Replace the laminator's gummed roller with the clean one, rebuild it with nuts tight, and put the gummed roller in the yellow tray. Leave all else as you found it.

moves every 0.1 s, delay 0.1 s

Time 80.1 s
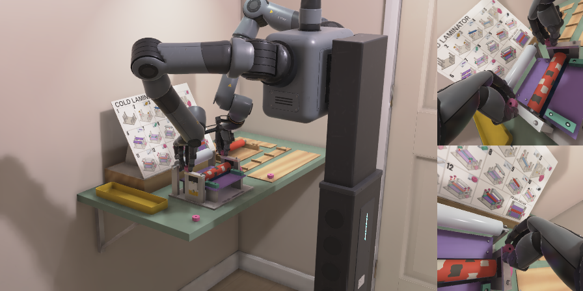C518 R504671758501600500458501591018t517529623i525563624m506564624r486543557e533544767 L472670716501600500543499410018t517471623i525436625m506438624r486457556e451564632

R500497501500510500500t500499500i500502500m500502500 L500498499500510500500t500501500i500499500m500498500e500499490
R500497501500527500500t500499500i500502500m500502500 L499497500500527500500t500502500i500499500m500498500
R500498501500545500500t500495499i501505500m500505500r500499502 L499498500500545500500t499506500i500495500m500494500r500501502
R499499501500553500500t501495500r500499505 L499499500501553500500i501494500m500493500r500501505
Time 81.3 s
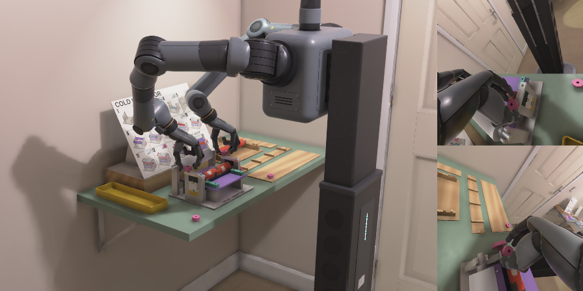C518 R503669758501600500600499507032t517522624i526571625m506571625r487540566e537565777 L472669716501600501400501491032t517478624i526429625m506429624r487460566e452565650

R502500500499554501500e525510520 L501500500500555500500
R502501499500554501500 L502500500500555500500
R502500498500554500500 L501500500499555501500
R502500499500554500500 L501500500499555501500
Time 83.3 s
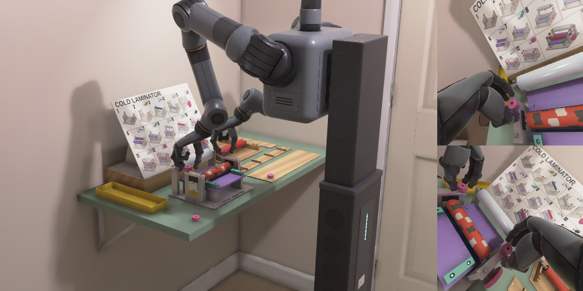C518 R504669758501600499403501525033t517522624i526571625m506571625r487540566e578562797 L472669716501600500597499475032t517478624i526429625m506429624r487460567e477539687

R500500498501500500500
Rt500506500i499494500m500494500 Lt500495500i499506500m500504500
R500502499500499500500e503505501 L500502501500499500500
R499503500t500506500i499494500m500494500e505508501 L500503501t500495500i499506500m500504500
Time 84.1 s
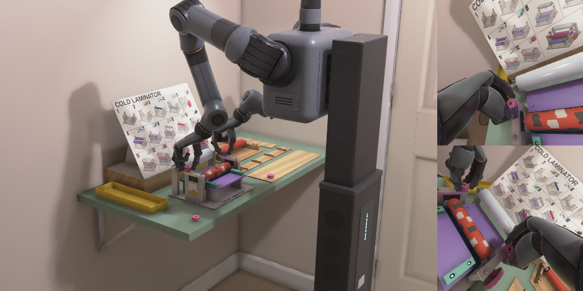C518 R503670757501600499403501523017t517530624i525563625m506563624r487540566e580565798 L472670716501600499597499477020t516472624i525434625m506436624r487460567e474541685

R499500501500498500500t504536483i499483493m500484492 L500500501500498500500t504466485i498520493m500514493r500500497
R499500502500486500500t504534485m500483493r500500497 L500500501500486500500t505465485i498520493m500514493
R499500502500465500500t503531487i499485495m500485494r500500497 L499500501500464500500t505468486r500500497
R499500502500450500500t503528489i499487496m500487495 L498500501500450500500t506468486r500500497
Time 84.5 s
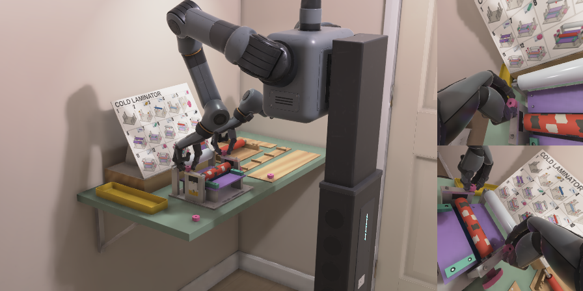C518 R503671757501600499400501507016t517530623i525562624m506563624r487540562e581565798 L472670716501600500600499494016t515469623i525436625m506438623r487460564e473543685

R498500502500445500500t502523492i499489497m500489496r500500497 L498500501500446500500i498520493r500500497
R498500501500444500500t501518494i499492497m500491496e488501499 L497500500500445500500t507468486r500500497
R498500501500444500500t500514496i500493498m500493497r500501497 L497500500500445499500t507470487i498518493m500512494r500500497
R498500501500444499500t500511497i500495499m500495498 L498500499500445499500t507473490i499516495m500510496
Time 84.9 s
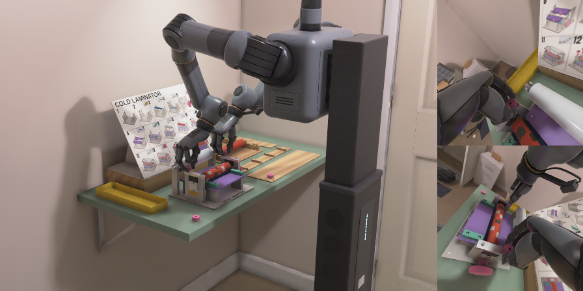C518 R503670757500600499433500425017t517530624i525563624m506563624r487541559e578563797 L472670716501600500566499575016t515469623i525437625m506438623r487460560e469555684

R498500500500445499500t500513497m500494498 L498500499500445500500t506477492i499514496m500509497r500499498
R498500500500445500500t501517495i499492498m500492497r500501499 L498500498499445500500t505479493i499513496m500507497
R499500500500445500500t501519494 L498500498500445499500t504482494i499512496m500506497r500499499e488519484
R499500499500445499500t500517495r500501499 L498501498500445499500t503484495i499511497m500504498r500499499
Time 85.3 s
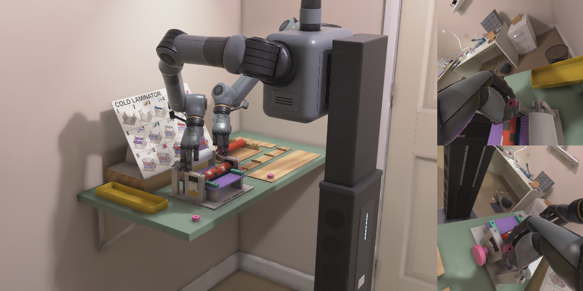C518 R503670758500600499499499400017t517530624i525563625m506563625r487542557e566566795 L472670716501600499500501600016t517470623i525436625m506438624r487459558e465563680

R499500499501444499500 L499501497500445500500t503485496i499510497r500499499
R499500498501444499500 L499500497500445500500t504483495i499511497m500505498r500499499
R499500498501445499500e460497474 L500501497500445500500t504479493i499513496m500507497
R500500498500445500500 L500501497500445500500t504478492
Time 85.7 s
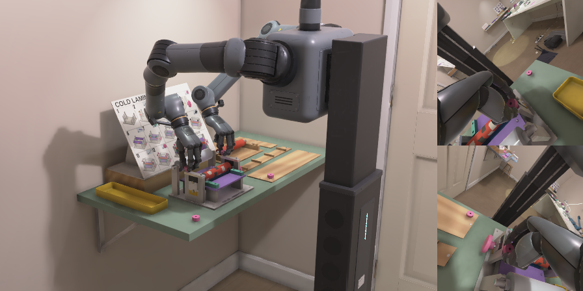C518 R503670758500600499580499439017t517530624i525563625m506563625r486542556e545567783 L472670716501600500420501560017t516470623i525437625m506438624r486458557e457570666

R500500498500444500500 L501500497500445500500t504477492i499513495m500507497e485498456
R500500498501444499500t500516495 L501500497500445500500t505476492i499514495
R501500498501445499500 L502500498500445500500t505476491m500508497
R501500498501445500500t500515495m500493497 L502500498501445500500t506475491
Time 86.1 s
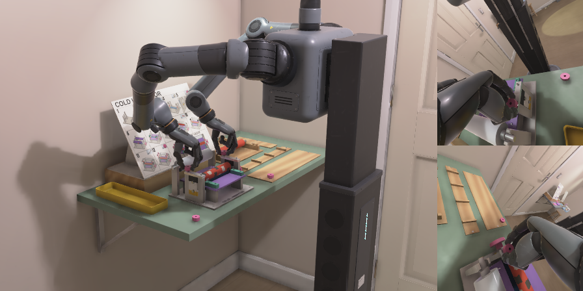C518 R503670758501600499598500517017t517530624i525563625m506563625r486542556e534562774 L472670716501600499402501482016t516470623i525437625m506438623r486458557e452569647

R501500498501444500500 L502500498501445500500
R502499499500444500500t501516495m500492497e489476483 L502500499501444500500
R502499499500444499500t501519494i499491497m500491497 L502500500500444500500
R502500500501444499500t501522493i499490497m500489496 L503500500500445500500t505476492m500507497
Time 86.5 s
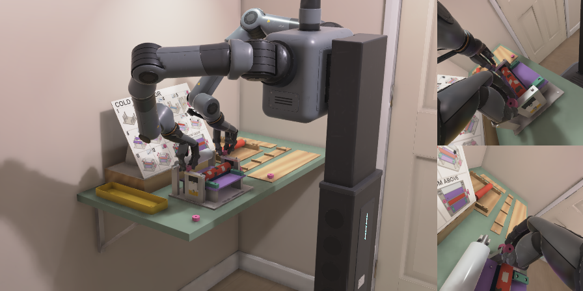C518 R503670758501600499554500584017t517530623i525563625m506563625r486542556e530552768 L472670716501600499447500415016t517470623i525436625m506438624r486458557e451565631

R502500500501445500500 L503500501501445500500e501481501
R502499501500445500500e504481498 L502499502501445500500
R501499501500444499500t502521493m500490496e510486508 L501499502500445500500t504477492i499513496m500506498e500503506
R500500501500457500500t502520494i499491497 L500500500500457501500e499517496
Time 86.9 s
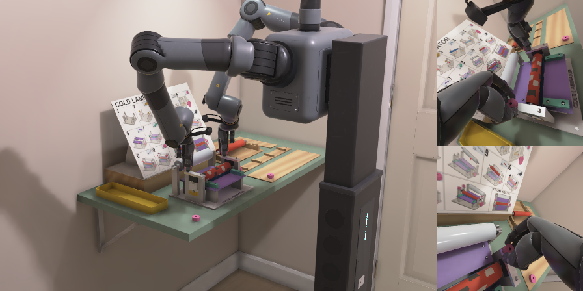C518 R503670758501600500485500599017t516530623i525562625m506563625r486542556e530546765 L472670716502600500516500401016t517471623i525437625m506439623r486458557e452559632

R500500500500479500500t501518494i499492497m500491496 L500500499499479502500t504479493i499511497m500504498
Rt501517495i500493498m500492497 Lt504480494
R500500501 Lt504484496i499510497m500503499
Lt503487496i499509497m500502499
